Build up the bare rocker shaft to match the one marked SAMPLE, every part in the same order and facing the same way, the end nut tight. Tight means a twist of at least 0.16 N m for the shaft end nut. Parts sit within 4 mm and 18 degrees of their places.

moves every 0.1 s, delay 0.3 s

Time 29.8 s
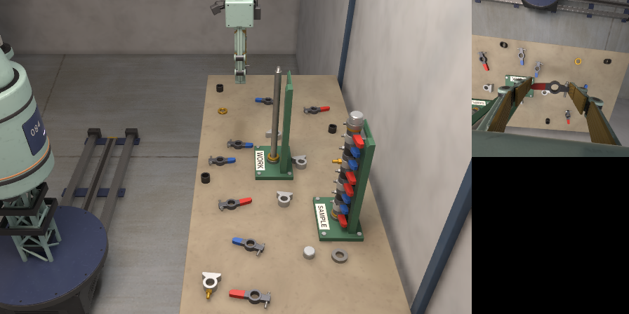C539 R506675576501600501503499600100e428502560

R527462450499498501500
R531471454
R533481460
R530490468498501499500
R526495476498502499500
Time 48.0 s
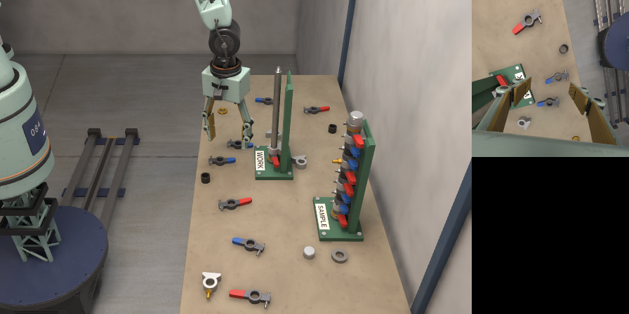C539 R495718538501600500407501536104e449524538

R496516500500492500500
R498513500
R499509500
R500505500
R500501500
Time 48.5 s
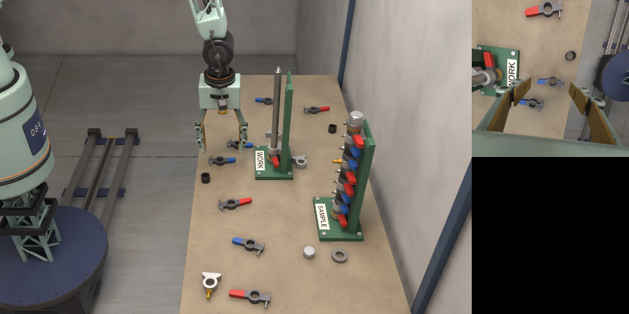C539 R490726538500600500400500500104e453529538

hold
hold
R500500500
R500501500
R500505500
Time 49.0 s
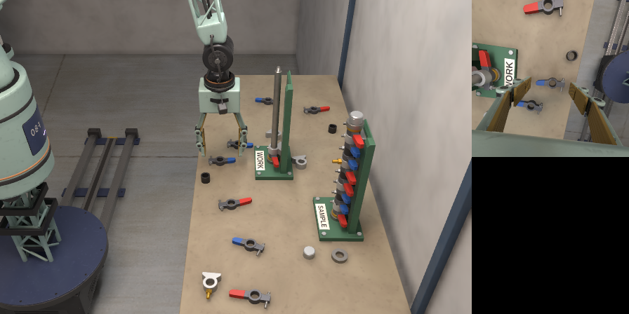C539 R490728538500600500400500500104e455531538

R500509500
R500515501
R500517501
R500516500
R500510500
R500506500
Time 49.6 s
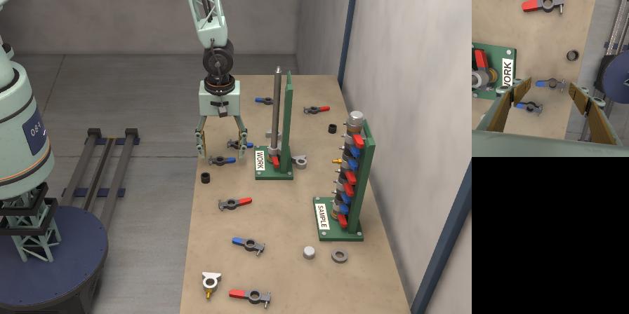C539 R490732539500600500400500500104e457534538

R500504500
hold
hold
R500500500
R500500500500500500479
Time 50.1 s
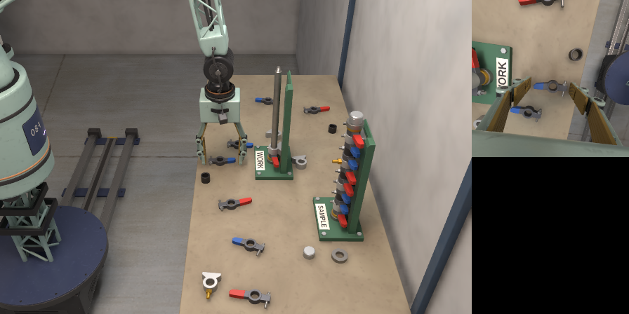C539 R490737539500600500400500500104e459539538

hold
hold
hold
hold
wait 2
R500500500500500500493
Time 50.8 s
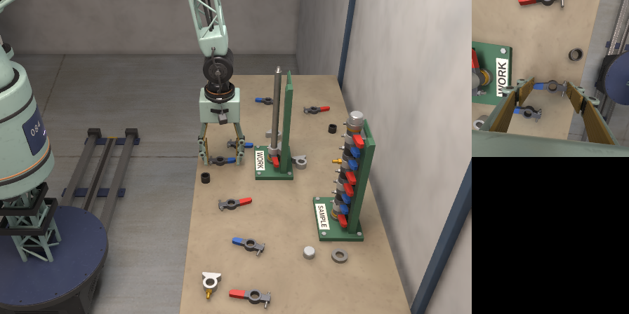C539 R490737539500600500400500500088e459539538

R500500500500500500504
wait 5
R500494500
R500486500
R502472500500501500500
R504461500500503501500
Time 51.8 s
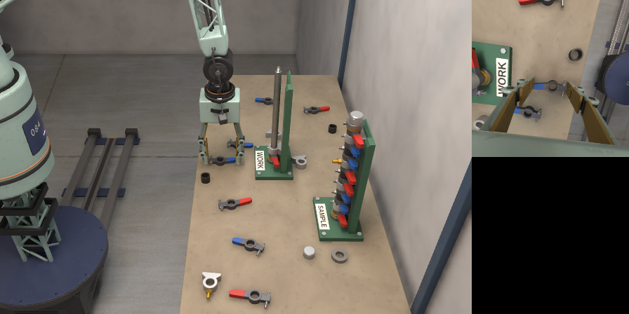C539 R490737539500600500400500500088e459539538

R508448499500510501500
R511441499500518501500
R513436499500527501500
R514434499500533501500
R515434498500536501500
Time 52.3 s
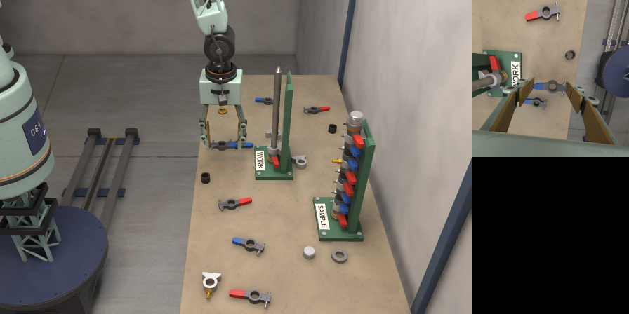C539 R493718538501600500401501510088e451526538

R516435498500536501500
R517435499500537501500
R518435499500536501500
R521438499500535501500
R524441498500534500500
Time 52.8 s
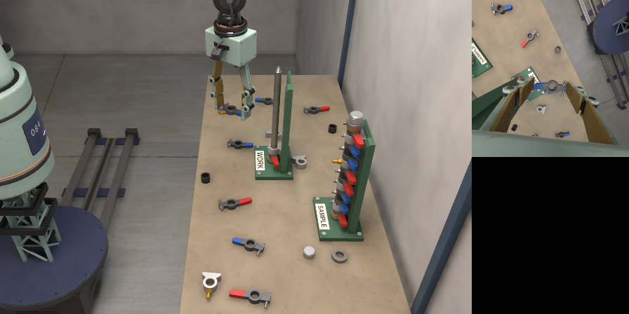C539 R500684538501600500425501566088e433505538

R528450498500531500500
R529458498500527500500
R533468499500522500500
R534475499500517500500
R533485499500511499500
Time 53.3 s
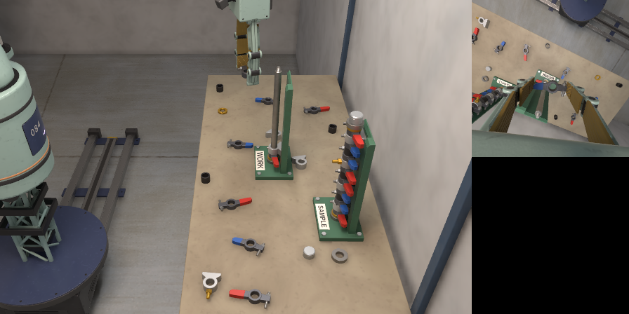C539 R512654537500600500476500597088e421494538

R530494499500507499500
R523499499
R516502499
R509501500
R505500500
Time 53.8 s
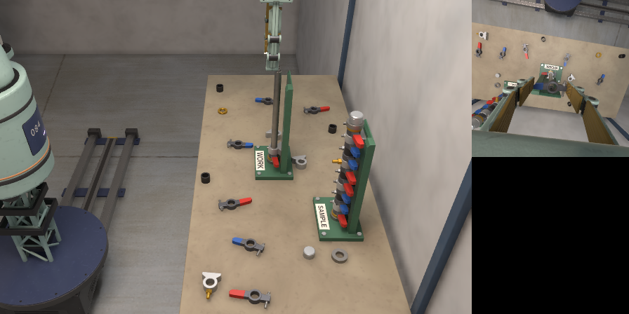C539 R528644536499600500499500600088e426499537

R502500500500501499500
hold
hold
R500504500
R500509500
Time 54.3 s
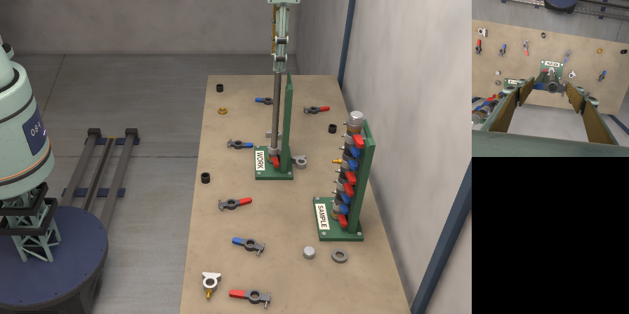C539 R531645536500600500500500600088e429502537

R500513500
R500514500
R500513500
R500512500
R499513500
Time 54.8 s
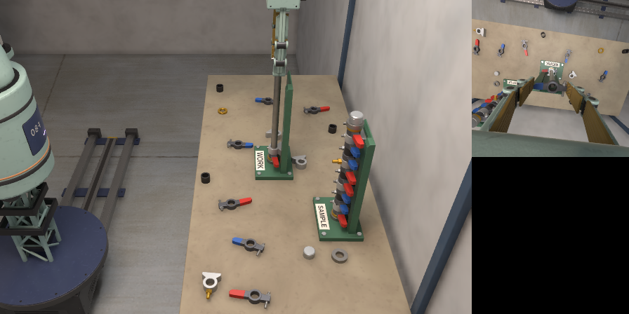C539 R531649536500600500500500600088e430503537

R499517500500500499500
R500525500500500497500
R499532500500500494500
R499537500500500488500
R498538500500500483500
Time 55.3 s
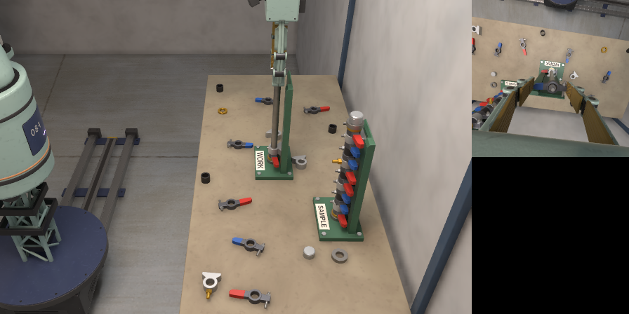C539 R531657536501600500500500600088e433505537

R497537500500500480500
R498538500500500480500
R498539500500500484500
R499543500500500490500
R500547500500500495500
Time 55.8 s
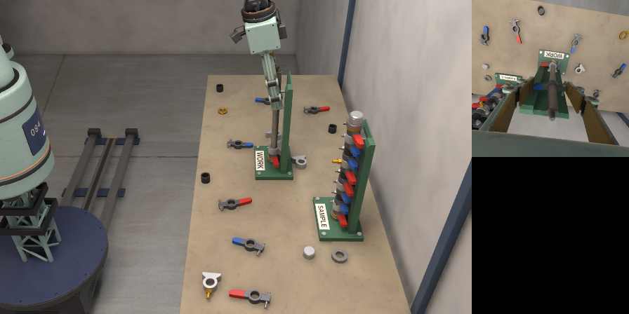C539 R530677536525597500500500600088e433505537

R500549500
R500548500
R500543500
R499535500
R500529500
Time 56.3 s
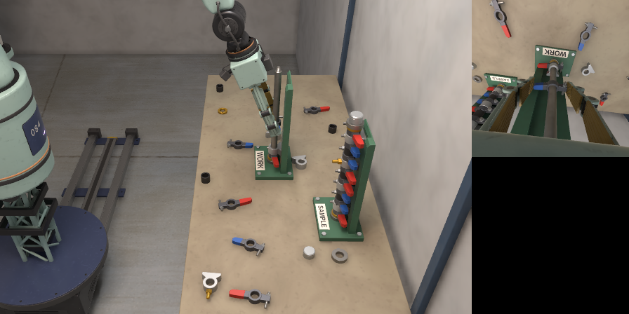C539 R530701536538593500501500600088e443516537

R499522500
R500514500
R499509500
R500506500
R500503500500500500510
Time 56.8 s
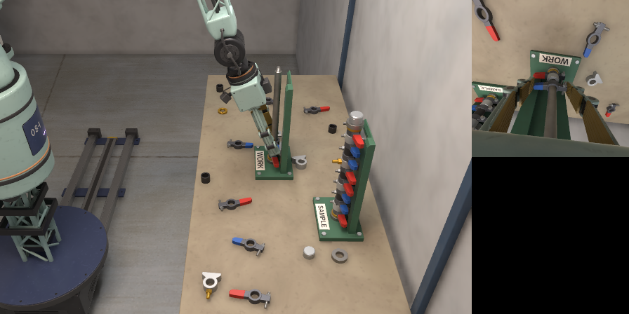C539 R530717536538592500500500600088e453529537

R500501500500500500507
hold
hold
hold
hold
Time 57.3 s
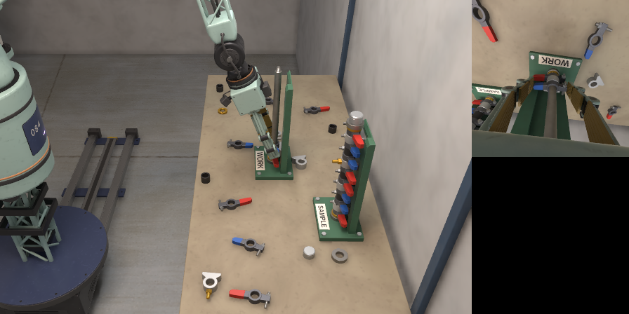C539 R530720536538592500500500600096e455532537

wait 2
R495497500
R487494500
R476489500
R466486500500500500460
R459487497500500500460
R455491493500501500460
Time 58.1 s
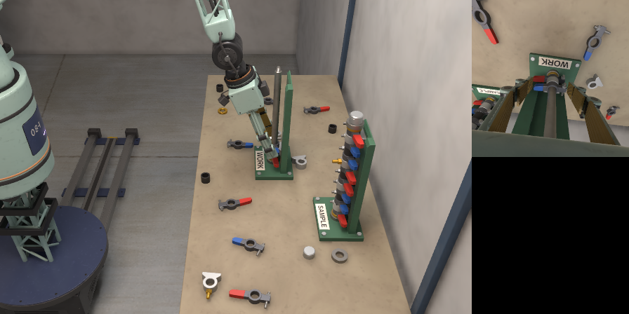C539 R528719536538592500500500600095e454530537

R448499486500502501500
R442503480500503500461
R439507477500504500500
R441509477500505500500
R447512478500505501500
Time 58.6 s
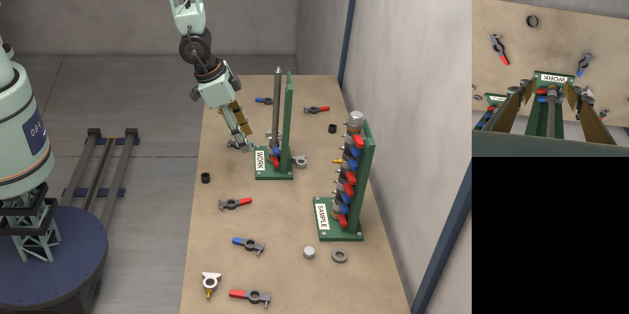C539 R506713533540592499502500600069e447521535

R455515480499505501500
R468519484499504502500
R479520488499503502500
R490519492
R498515497
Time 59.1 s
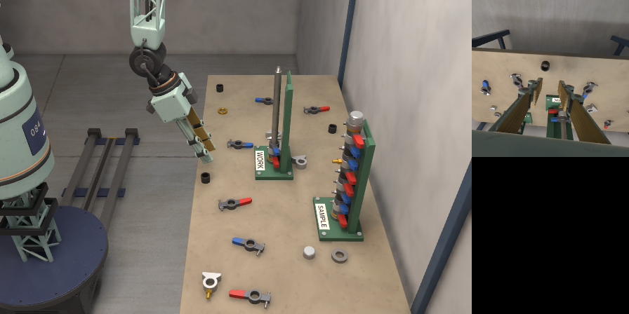C539 R477718522542591497510499600044e448523524

R502509499
R502505499500501500500
hold
hold
hold
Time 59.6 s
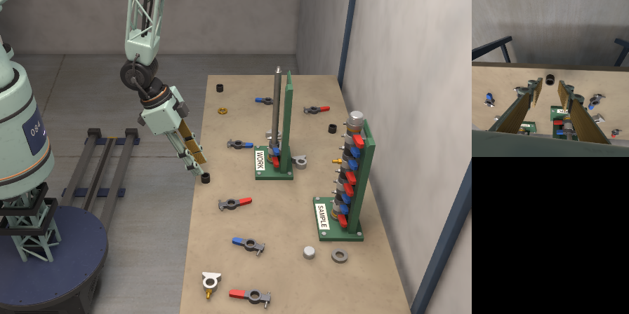C539 R472726518541591495512500599044e454532520

R502504500
R504509499
R506514499
R507516498
R507514499
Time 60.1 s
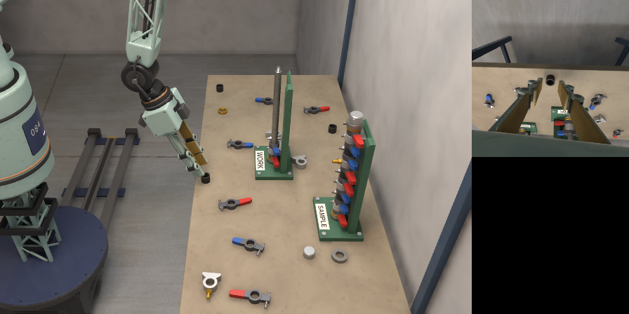C539 R473728518541591495513500599044e455533520

R504510499
R502505500
R502503500
hold
hold
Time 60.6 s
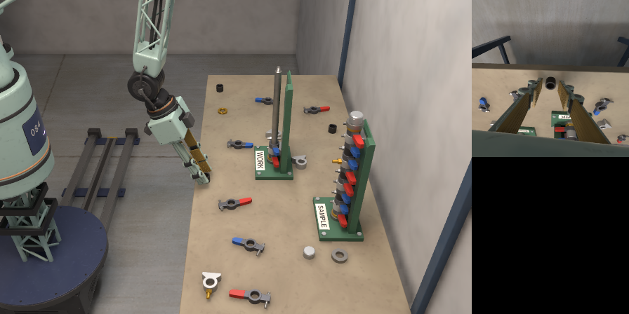C539 R476734517541591495513500599044e459540519

R500500500500500500476
hold
hold
hold
hold
hold
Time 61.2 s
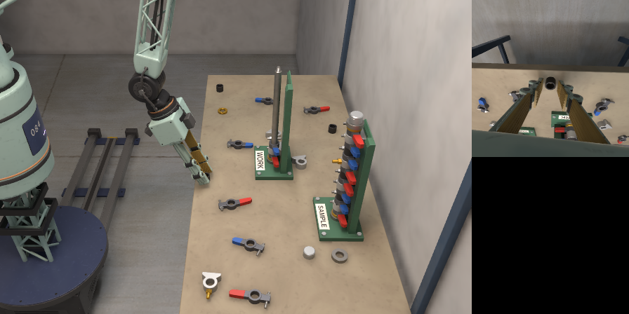C539 R476735517541591495513500599034e459541519

hold
R500500500500500500490
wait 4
R500494500
R500486500
R503473501
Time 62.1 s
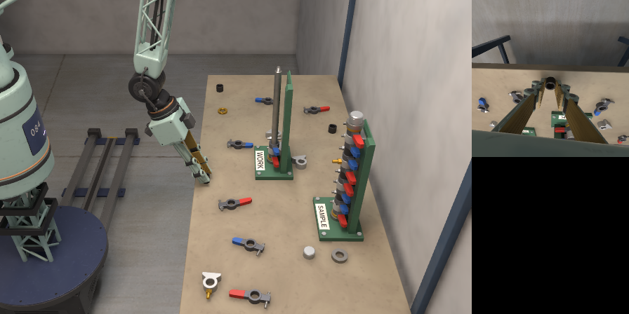C539 R476735517541591495513500599027e459541519

R508462503500499501500
R513451506500498501500
R518444509
R522440510500498500500
R524438510500497500500
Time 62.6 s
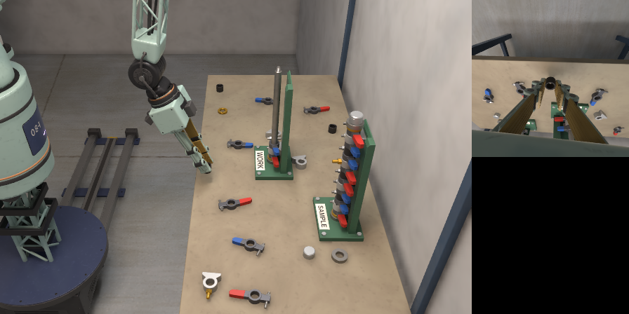C539 R478722518541591495512500599027e453530521

R524438511
R525439511500498500500
R526439511500498499500
R527439511500497499500
R529440512
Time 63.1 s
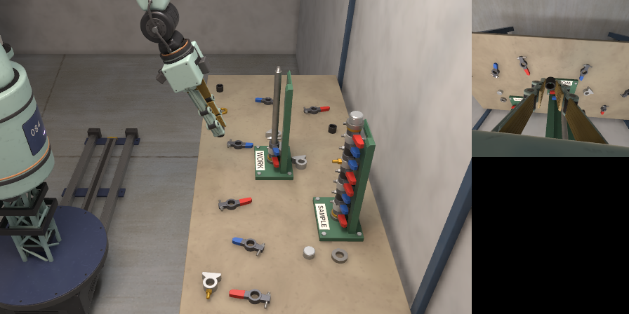C539 R490691524540592496509500600027e428501529

R531442513500498499500
R535446514500498499500
R539450516500497499500
R541461514
R540471513501498499500
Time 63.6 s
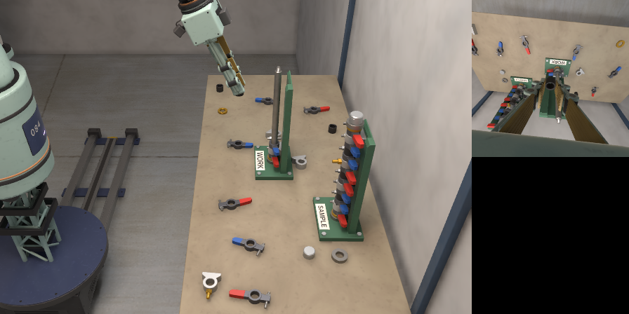C539 R504659530540592498504500600027e407484534

R536482512501498498500
R531491509
R522497506
R516501504500499498500
R509501502
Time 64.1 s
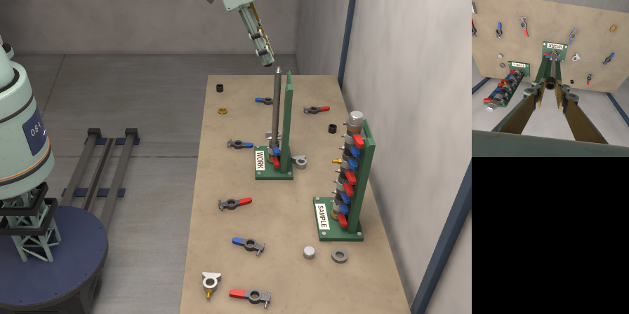C539 R524642536539592499501500600027e404483537

R506500502
hold
hold
hold
hold
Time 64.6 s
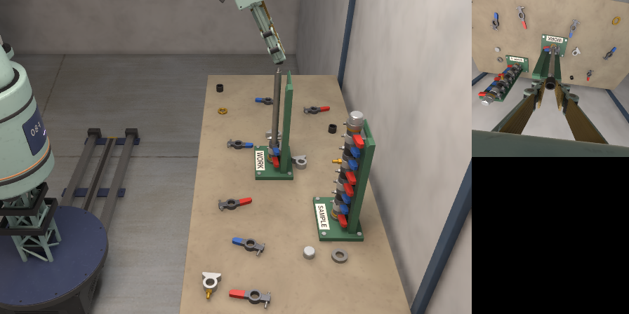C539 R530642538541591500500500600027e408486538

R500505500
R500510499
R500514499
R500515500
R500514501
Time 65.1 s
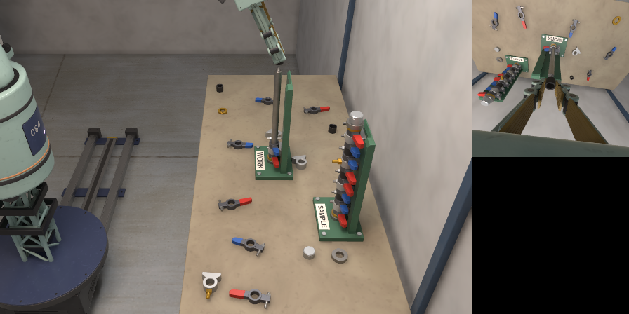C539 R530644538541591500500500600027e409486538

R500513500
R499514500
R499520500
R500530500
R500537500
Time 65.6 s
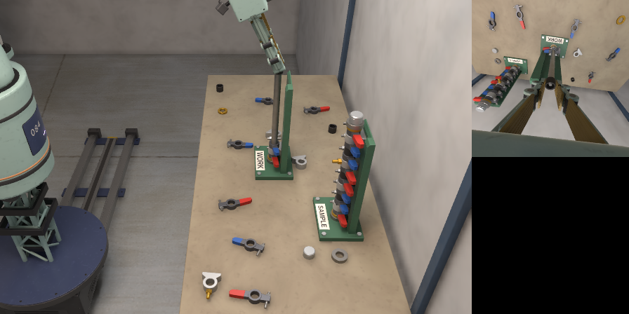C539 R530651538541591500500500600027e413489538

R500545500
R500550500
R499552500
R499552500
R499551500
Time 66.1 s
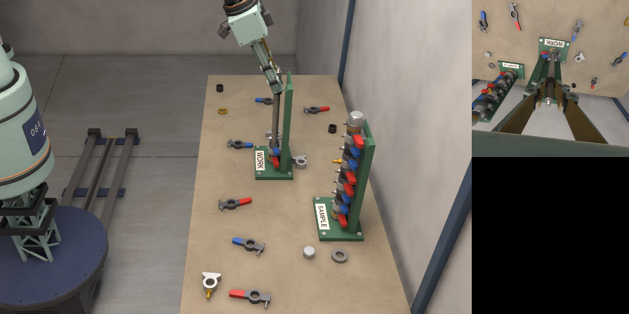C539 R530669538540592500500500600027e423496538

R500550500
R500546500
R499541500
R499533500
R500526500
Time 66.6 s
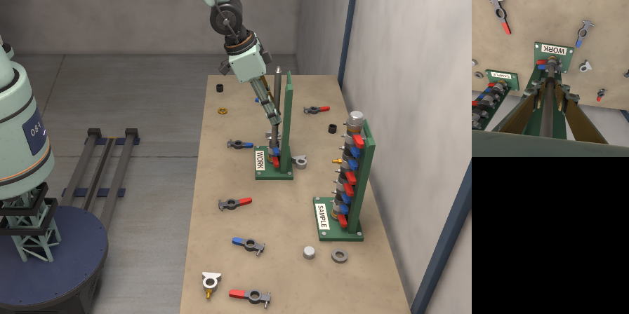C539 R530696538540592500500500600027e440513538

R500518500
R499512500
R499506500
R500504500500500500510
R500503500500500500508
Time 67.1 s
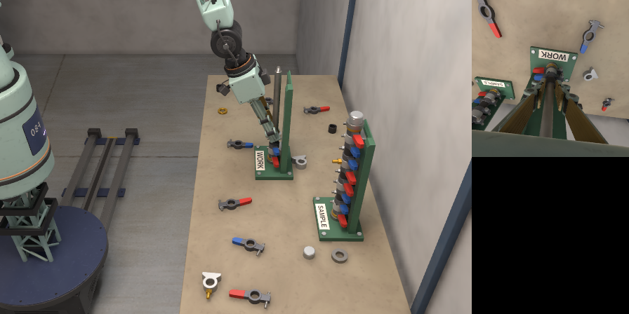C539 R530711538541591500500500600027e450524538

hold
hold
hold
R500499500
hold
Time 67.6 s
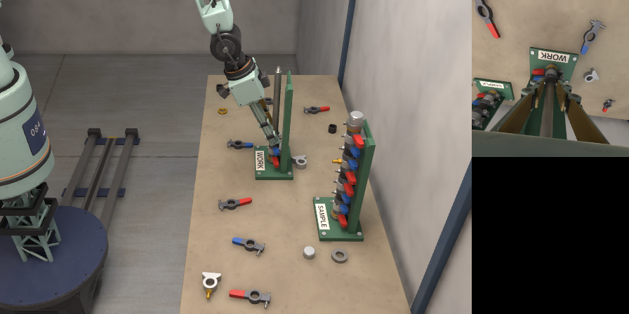C539 R530713538541591500500500600035e451526538

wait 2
R495498500500500502500
R489495500500500505500
R480491500500500509500
R472488501500500512540
R467485503500501513540
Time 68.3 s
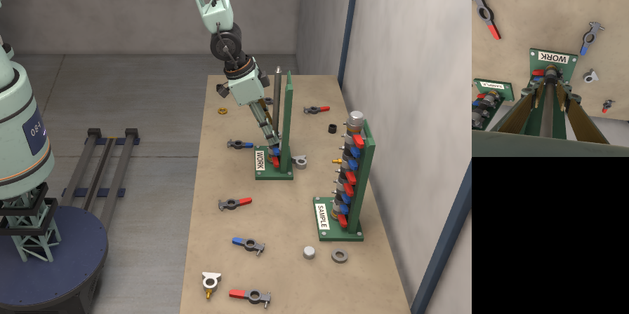C539 R529712538539592500500500600035e451526538

R466483507500503513540
R468484515500507512540
R473484525501511511540
R479487536501517510538
R487491546502523508500
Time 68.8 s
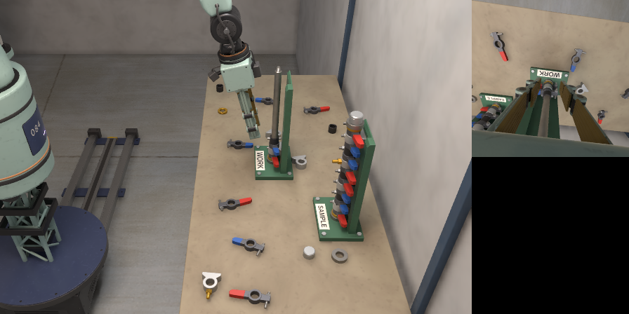C539 R514705540522598499503500600059e444517539

R496496555502530508500
R505501561503535508500
R512506563504537507500
R515508562505537505500
R517509559504536502500
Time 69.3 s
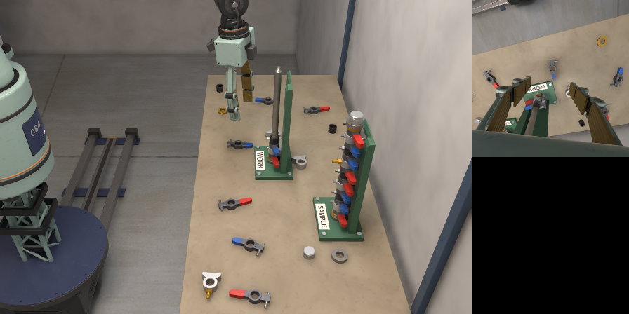C539 R506700562507600497543500590104e440513554

R518510556503534500500
R518512553502534499500
R519514551502534499500
R520517551502534499500
R520517550502534499500
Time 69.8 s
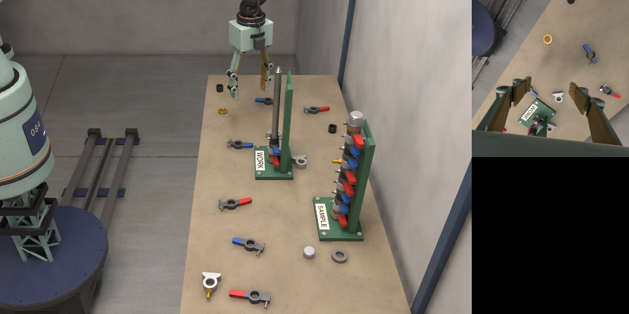C539 R514704592500600498589501545104e445524572

R520518547502532498500
R520520543501528498500
R518523538501521498500
R516525535502515498500
R512526526502509498500
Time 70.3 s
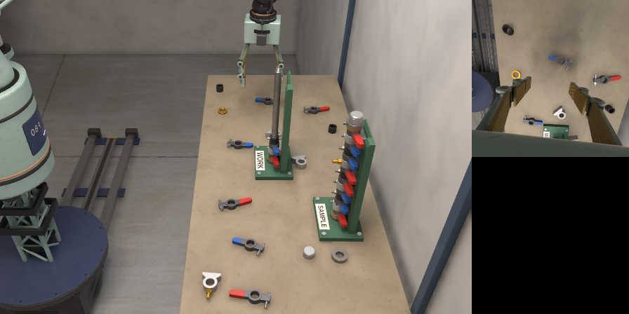C539 R524712617498600499599501486104e450539588

R510525519502504498500
R506521511
R503515505
R501509501501500498500
R501506500
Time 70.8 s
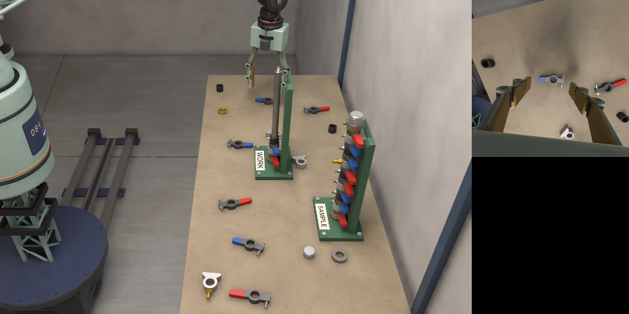C539 R530725632498600499594501466104e455555598

hold
hold
hold
hold
R500504500500499500500
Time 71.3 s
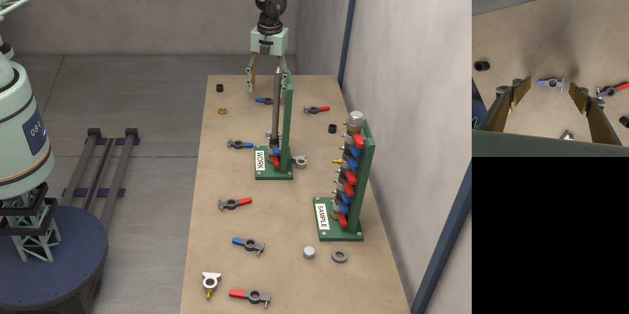C539 R531729632500600500594500466104e456559600

R499509500
R499515500500499500500
R500518500
R500516500
R500511500
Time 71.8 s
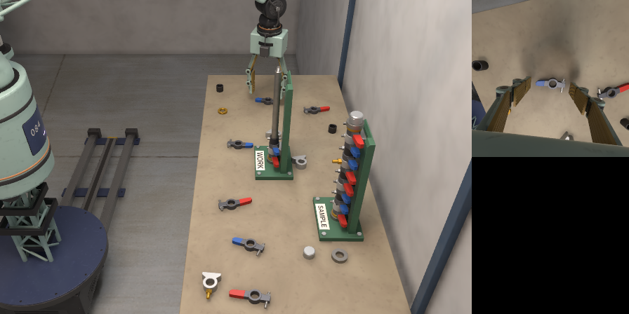C539 R531731632500600500594500467104e457560600

R499506500
R500504500
hold
R500500500
R500500500500500500479
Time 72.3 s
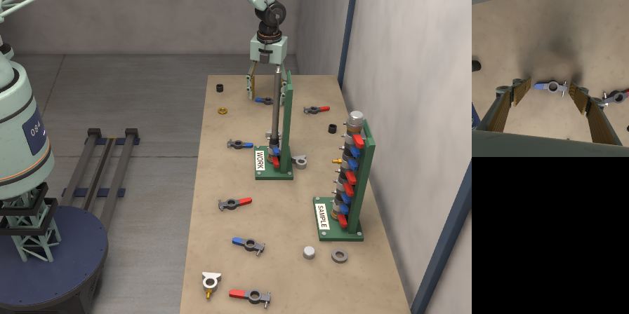C539 R530737632500600500595500467104e459565600

hold
R500500500
hold
hold
hold
R500501500500500500493
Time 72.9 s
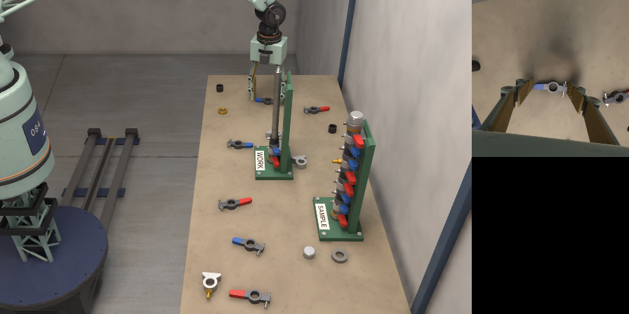C539 R531737632500600500595500467088e459565601

R500501500500500500504
hold
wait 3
R500494500
R500486499
R500472493
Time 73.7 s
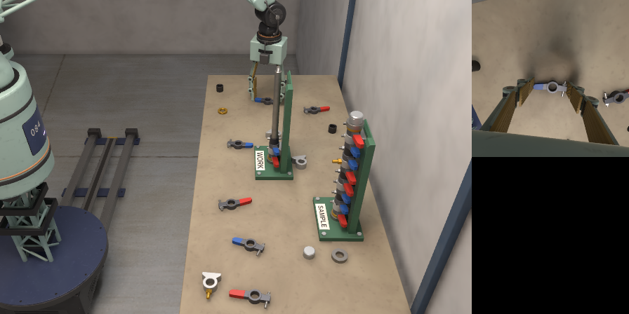C539 R531737632500600500595500467088e459565601

R500460486500498500500
R500449475500493501500
R500444468500486501500
R500442463500477502500
R500442461499470502500
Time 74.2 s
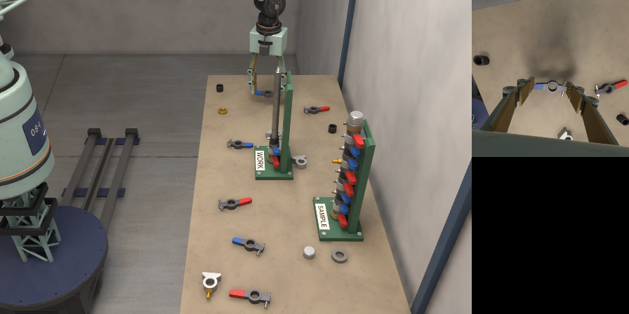C539 R530725628501600500595499470088e456556598

R500442461499466502500
R500443460498464501500
R500443460498464501500
R499444459498464502500
R500444459498464502500
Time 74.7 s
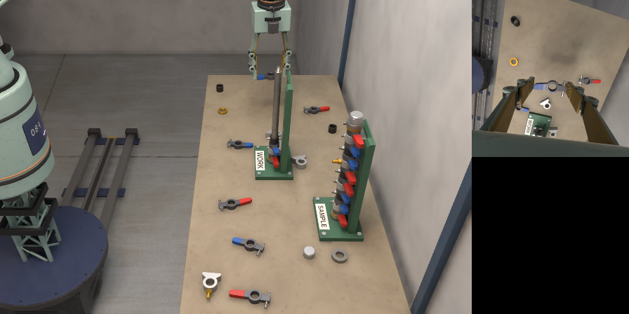C539 R531695609501600501598498518088e448532582

R501444458499465501500
R501446455499465501500
R500449453499465501500
R500453450499466501500
R500457448498468501500
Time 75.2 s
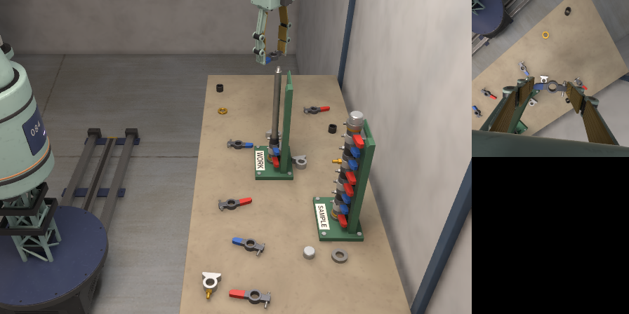C539 R531666588501600501567498574088e437513567

R501466447498471501500
R501473447498474501500
R501484448499481501500
R501493451499488501500
R501502458
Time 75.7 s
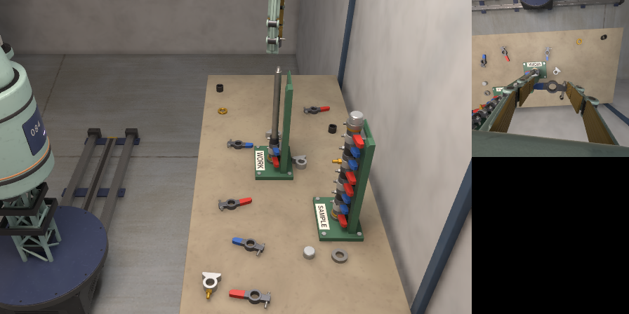C539 R531644561501600501515499599088e428502551

R501507467498498500500
R501507478
R500506485498501500500
R500504492499501500500
R500503496
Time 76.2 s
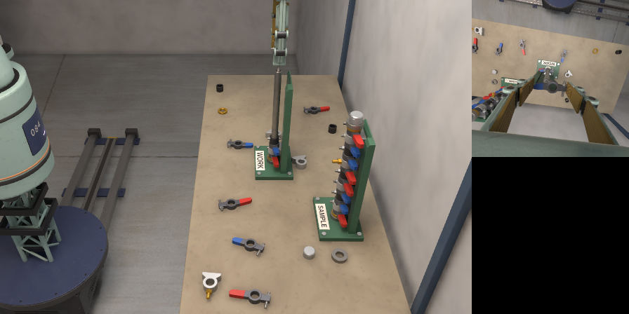C539 R531643539500600501499499600088e428501539

hold
hold
hold
R500504500
R500509500
R500513500
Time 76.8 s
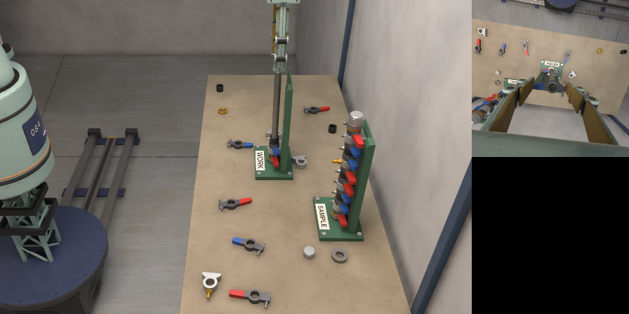C539 R531645536500600500500500600088e429502537

R499514500
R499513500
R500512500
R500513500
R500517500500500499500
